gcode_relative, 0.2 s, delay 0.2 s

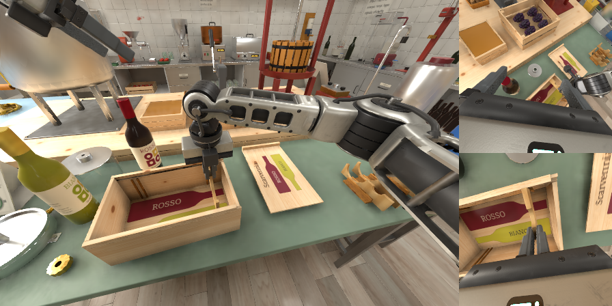R 419 59 139, 7 2 -100, 28 -96 0, 7. L 490 243 417, 57 -42 -71, -60 -80 1, 110. Base. Camera 126 1 451, 78 1 -63, 1 -100 0

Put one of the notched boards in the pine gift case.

T1 G91 G1 X-0.1 Y1.0 Z-18.3 A0.0 B0.0 C0.0 S0.0
